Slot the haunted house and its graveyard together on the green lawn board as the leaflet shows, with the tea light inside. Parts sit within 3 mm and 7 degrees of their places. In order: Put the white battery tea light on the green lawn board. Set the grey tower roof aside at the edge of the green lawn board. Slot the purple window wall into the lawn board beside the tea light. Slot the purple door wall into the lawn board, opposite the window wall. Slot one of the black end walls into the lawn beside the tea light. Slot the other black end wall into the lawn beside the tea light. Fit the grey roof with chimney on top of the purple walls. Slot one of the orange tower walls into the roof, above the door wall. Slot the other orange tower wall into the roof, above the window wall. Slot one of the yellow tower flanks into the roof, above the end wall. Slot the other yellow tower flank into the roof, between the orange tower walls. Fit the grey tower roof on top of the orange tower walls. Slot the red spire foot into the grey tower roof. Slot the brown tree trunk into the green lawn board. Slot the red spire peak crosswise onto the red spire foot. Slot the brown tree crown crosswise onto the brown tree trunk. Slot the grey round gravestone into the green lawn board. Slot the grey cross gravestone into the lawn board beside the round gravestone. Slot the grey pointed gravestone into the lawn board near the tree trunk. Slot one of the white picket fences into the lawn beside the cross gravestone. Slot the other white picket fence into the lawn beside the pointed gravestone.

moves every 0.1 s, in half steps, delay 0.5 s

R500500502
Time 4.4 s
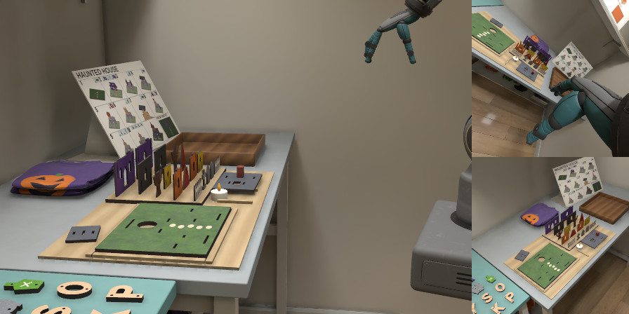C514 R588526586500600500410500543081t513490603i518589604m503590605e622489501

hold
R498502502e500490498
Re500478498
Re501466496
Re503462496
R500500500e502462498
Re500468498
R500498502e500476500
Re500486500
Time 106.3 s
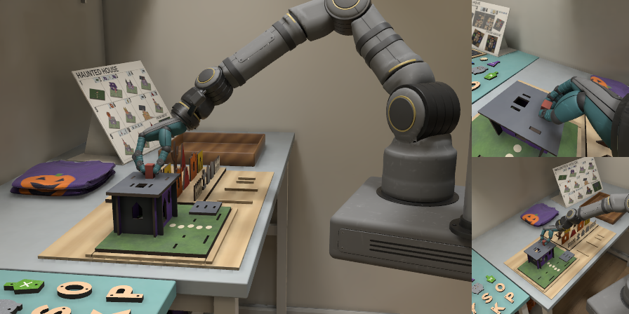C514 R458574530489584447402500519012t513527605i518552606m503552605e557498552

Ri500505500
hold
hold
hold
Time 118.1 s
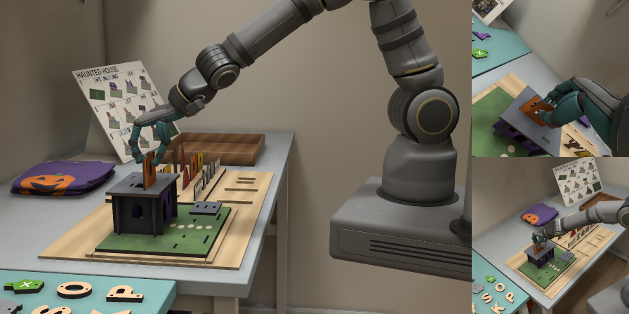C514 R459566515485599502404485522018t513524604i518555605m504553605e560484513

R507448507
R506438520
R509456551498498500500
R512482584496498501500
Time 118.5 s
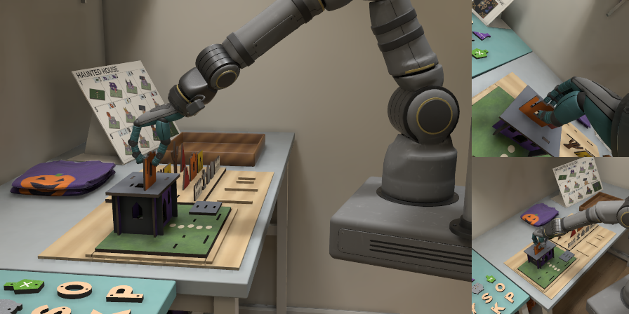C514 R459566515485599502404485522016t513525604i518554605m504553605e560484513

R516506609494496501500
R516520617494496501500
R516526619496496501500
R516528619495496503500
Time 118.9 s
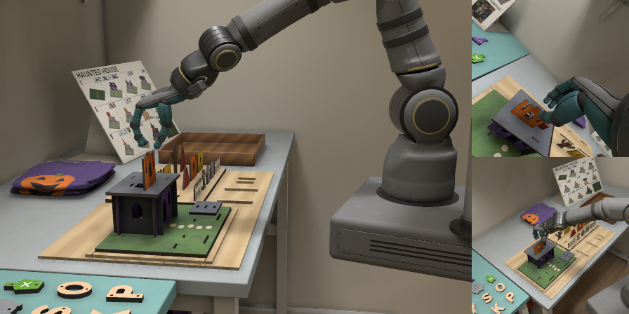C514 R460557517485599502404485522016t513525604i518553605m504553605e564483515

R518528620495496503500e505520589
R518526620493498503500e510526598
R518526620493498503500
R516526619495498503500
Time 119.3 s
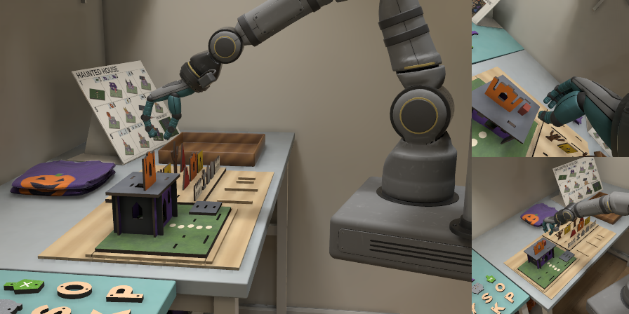C514 R463558535485599498403485521016t513525604i518553605m504553605e566482521

R518528620495496503500
R518528618495496503500
R518528620493498503500
R516528617494498501500
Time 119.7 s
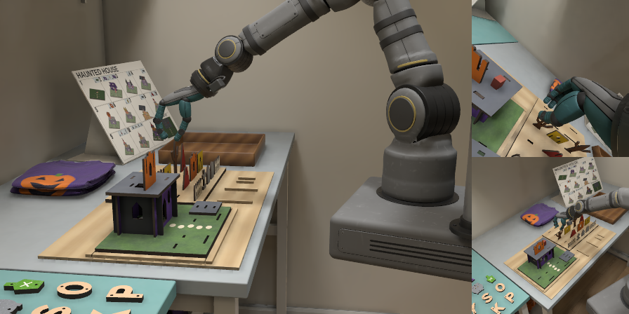C514 R466563557483598494403484519016t513525604i518553605m504553605e567486536

R516528617496498501500
R517530613496496501500
R515532601
R511534580498498502500
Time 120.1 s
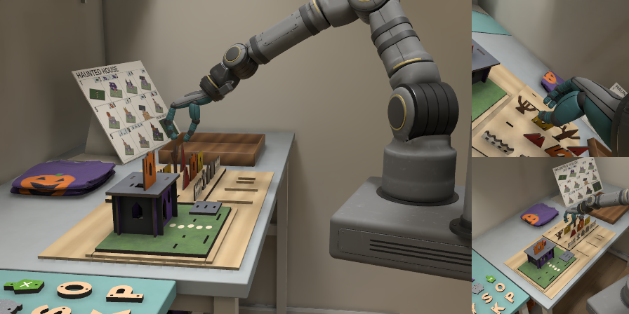C514 R469568578481598491403483517016t513525604i518553605m504553605e570493553

R505534546
R502532521
R501522504
R500510500
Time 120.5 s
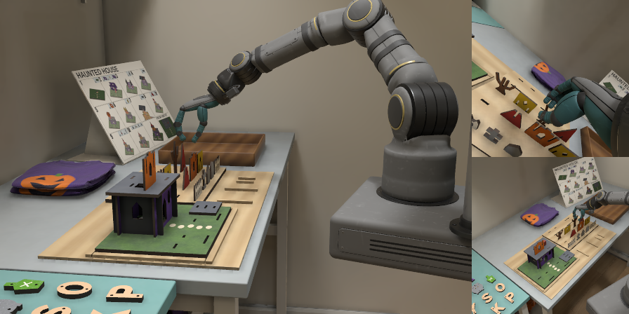C514 R472573600481597487403483516016t513525604i518553605m504553605e570505565

hold
hold
hold
hold
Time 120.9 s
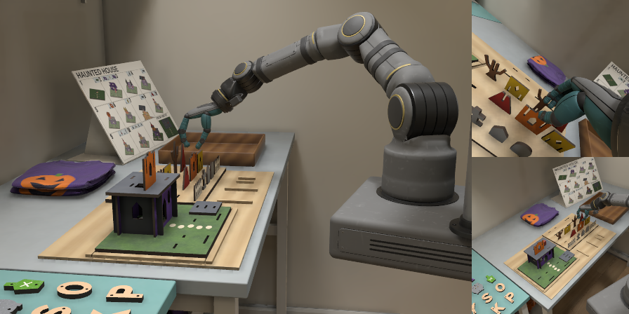C514 R473580608481597486403483516016t513525604i518553605m504553605e569514571

hold
hold
R498498500
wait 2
R500500500
hold
R500508500
R500522500
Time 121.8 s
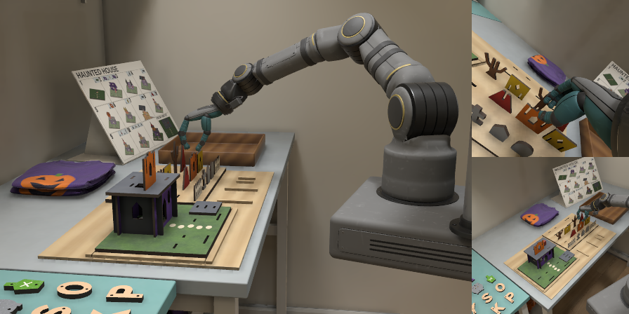C514 R473580608481597486403483516016t513525604i518553605m504553605e569514571

R500532498
R500536500
R500530500
hold
hold
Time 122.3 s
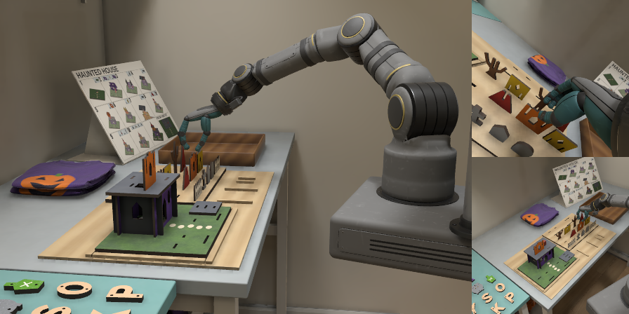C514 R473581608481597486403483516016t513525604i518553605m504553605e569514571

hold
Rt500504500i500495500m499495500
hold
Ri500494500m500495500
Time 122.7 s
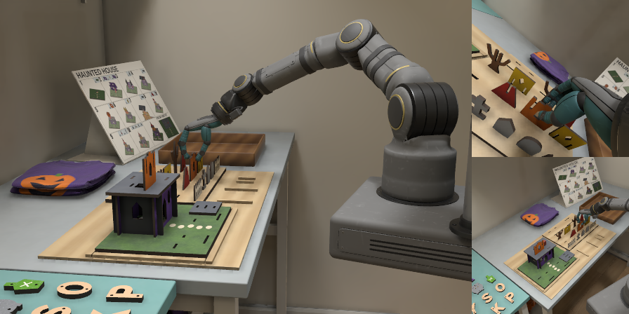C514 R473587608481597486403483516016t513525604i518553605m504553605e568517573

Rt500504500i500494500m500495500
Ri500494500m500495500
Rt499503501i500494500m500495500
Rt499504500m500496499
Rt500502499m500499499
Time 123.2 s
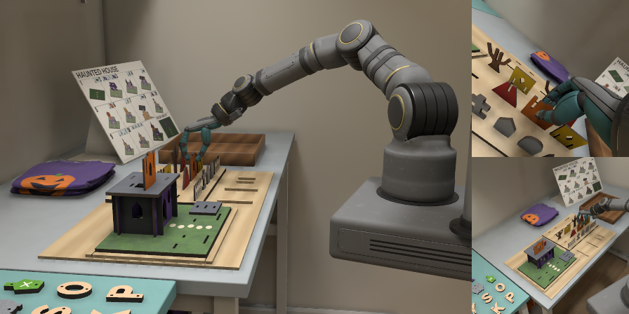C514 R473587607481597486403483516011t513527604i518550606m503550605e568518573

Rt501506497i499496498m500499499
hold
R500494500t501508498i499495498m500497499
R500484500
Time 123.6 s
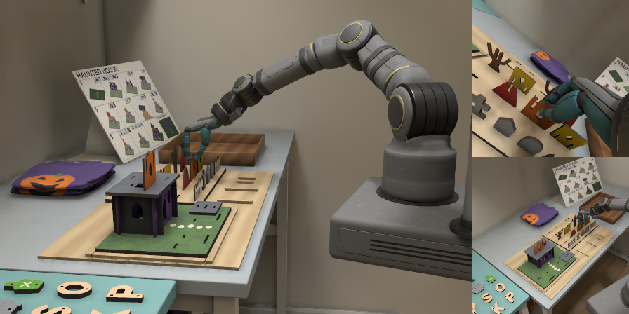C514 R473587607481597486403483516002t513530605i518545606m503545606e568518573

R500474500
R500470500
R500474500
hold
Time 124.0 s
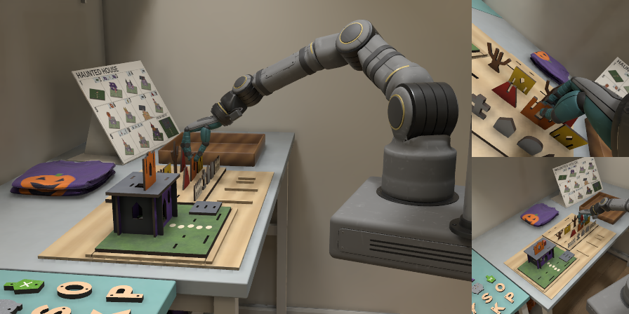C514 R473587607481597486403483516001t513530604i518543605m503544605e568518573

hold
hold
R500484500
R500468500
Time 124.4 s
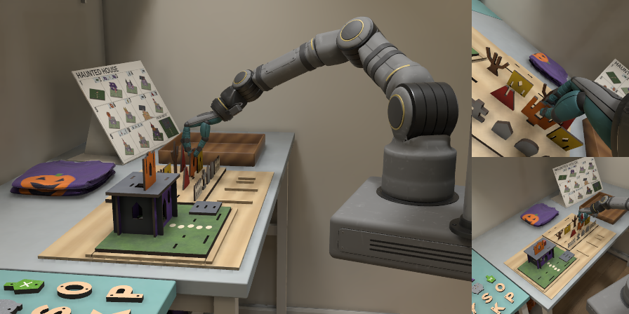C514 R473584607481597486403483516000t513531605i518543606m503544605e568516572

R499442496
R496426489498500500500
R489420461498500498500
R481428431499500496500
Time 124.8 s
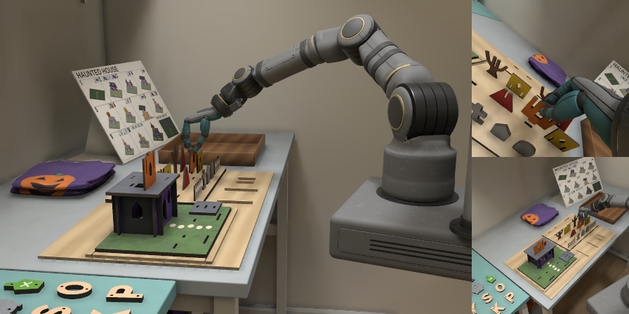C514 R473582607481597486403483516000t513531605i518543606m503544605e569515571

R474444405499500494500
R470456394498500491500
R468462390498500491500
R469464388498500491500
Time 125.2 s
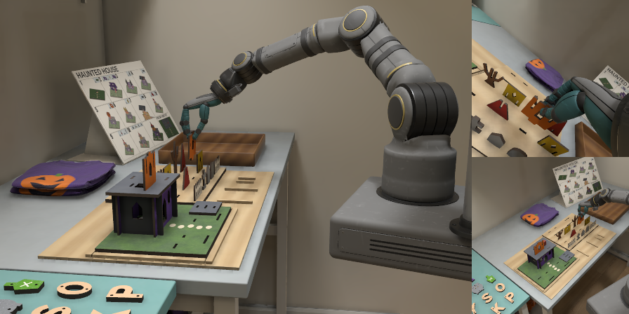C514 R472571606481597486403483516000t513531605i518543606m503544605e569511569

R469464388500500492500
R468466390498500489500
R469464388498500489500
R468464390498500491500
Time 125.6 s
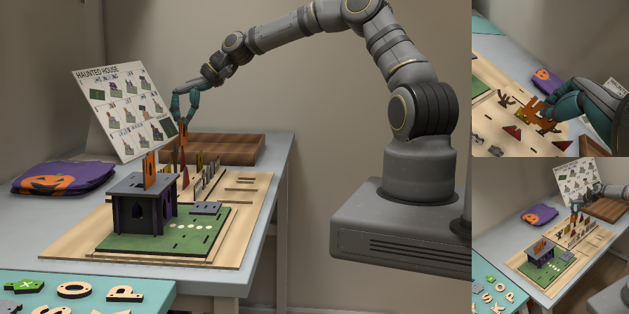C514 R468561589485598485402487516000t513531605i518543606m503544605e568500560

R468464390500500492500
R468466390500500492500
R468464390498502491500
R468464390498502491500
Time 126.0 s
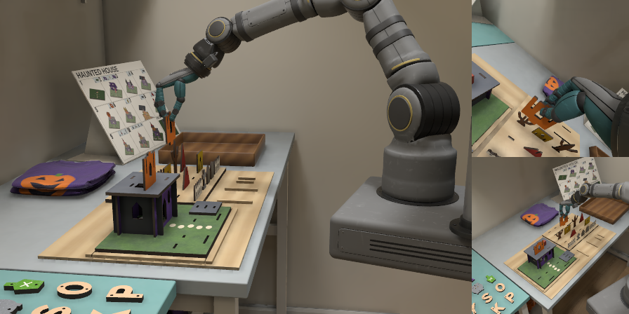C514 R462555568490598484402493517000t513531605i518543606m503544605e564492548

R468464390498500491500
R470468392500500492500
R471488397499500494500
R475516408499500494500
